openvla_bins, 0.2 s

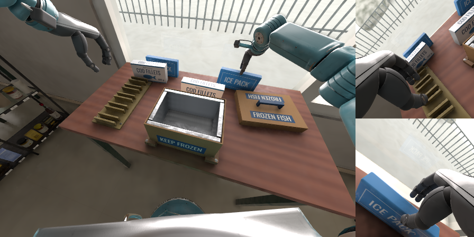R 334 -254 612, 0 60 80, 41 -73 55, 41, tips 15 19 124, 21 74 126, 4 75 126. L -248 -176 383, 0 60 80, -34 75 -56, 33, tips 15 -23 124, 21 -70 125, 4 -71 125. Base. Head -4 53. Camera 460, 0 -60 -80

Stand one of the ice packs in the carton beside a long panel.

128 132 134 128 128 128 109 128 128 128 128 128 128 128 128 128 128 128 128 128 128 128 86 128 128 128 128 128 128 128 128 128 128 128 128 128 128
